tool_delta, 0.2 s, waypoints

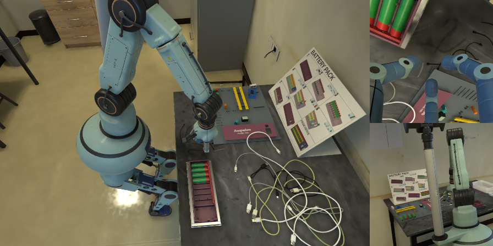R 44 777 536, -1 99 12, -6 -12 99, 32, tips 0 -24 146, 20 12 146, -21 12 147. Base. Camera 880, -4 77 64, 100 5 0

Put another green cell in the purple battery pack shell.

R486562508501500500501t500500500i500500500m500500500 B500500500
